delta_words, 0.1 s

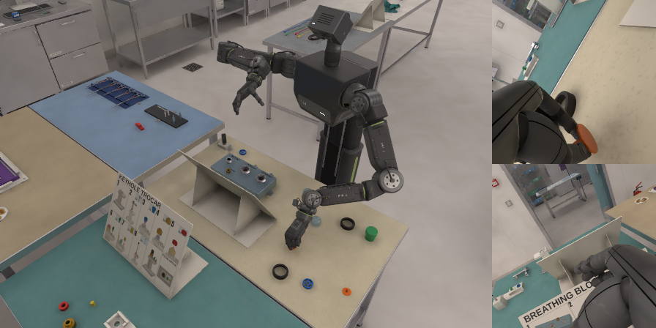R 1 702 1173, 27 45 -85, -96 11 -25, 81, tips 13 -10 103, 18 89 104, 3 90 105, -11 90 102, -24 88 86. L 160 1122 835, 7 96 -26, 76 12 64, 0, tips 13 -30 104, 13 -48 105, 5 -37 60, -8 -34 53, -18 -33 48. Base. Camera 1154, -1 64 76, 100 2 0

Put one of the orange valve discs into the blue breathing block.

R right 0 tipaway 0 L left 1 away 1 tipnear 8 cw 3 tipright 8t500497499i501503499m500500500r500500500l500500500 B500500500
